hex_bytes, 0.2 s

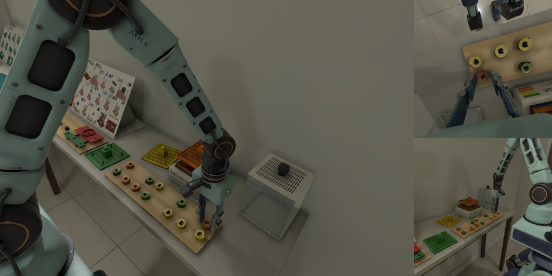R 47 562 424, 0 100 0, -78 0 63, 39. Base. Camera 1401, 4 54 84, 100 -8 0

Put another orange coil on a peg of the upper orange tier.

800800800800800800CBD800800800
